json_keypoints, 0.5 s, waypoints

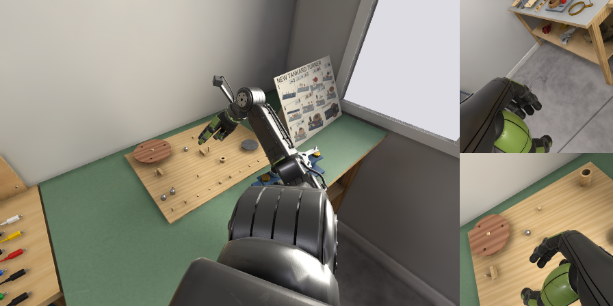R 342 -617 147, 54 56 -63, 33 -83 -45, 39, tips 15 20 124, 24 74 125, 7 73 125, -10 40 66, -21 39 59. L 221 532 284, 1 1 -100, -71 -71 -1, 41, tips 15 -19 124, 21 -75 125, 4 -75 125, -13 -75 121, -28 -76 109. Base. Head -70 40. Camera 48 -80 594, 26 -72 -64, -94 -34 0
{"right": {"points": [278.1, -683.6, 223.1, 332.8, -592.5, 160.1, 352.1, -641.2, 133.8], "thumb": [14.8, 19.9, 124.3], "index": [23.7, 73.6, 125.2], "middle": [6.6, 73.3, 124.8], "ring": [-10.0, 40.4, 65.7], "little": [-21.4, 39.3, 59.4]}, "left": {"points": [220.4, 531.6, 404.3, 199.8, 510.9, 284.1, 242.6, 553.6, 284.6], "thumb": [15.2, -19.1, 124.1], "index": [20.8, -74.6, 125.2], "middle": [3.9, -74.7, 124.7], "ring": [-12.7, -74.8, 121.4], "little": [-28.0, -76.5, 109.0]}, "base": [0.0, 0.0, 0.000], "head": [-1.220, 0.698]}

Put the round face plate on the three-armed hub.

{"right": {"points": [320.9, -698.1, 167.0, 407.8, -611.5, 152.0, 406.0, -639.0, 99.6], "thumb": [14.1, 19.7, 124.0], "ring": [-10.0, 40.5, 65.9], "little": [-20.7, 39.3, 58.7]}, "left": {"points": [220.9, 531.6, 404.3, 200.2, 510.8, 284.1, 242.9, 553.5, 284.5], "thumb": [15.2, -19.2, 124.1], "index": [21.1, -74.8, 125.0], "ring": [-12.5, -74.6, 121.1], "little": [-27.9, -76.5, 109.0]}}
